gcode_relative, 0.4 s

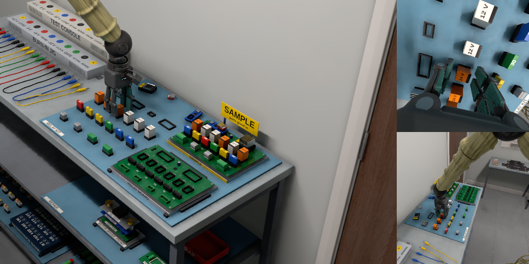R 784 -217 46, -1 0 -100, -100 5 1, 48. Base. Camera -365 -1565 1147, 63 54 -56, 68 -73 6

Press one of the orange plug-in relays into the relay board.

G91 G1 X-0.5 Y-0.7 Z0.1 A0.0 B0.0 C0.0 S0.4
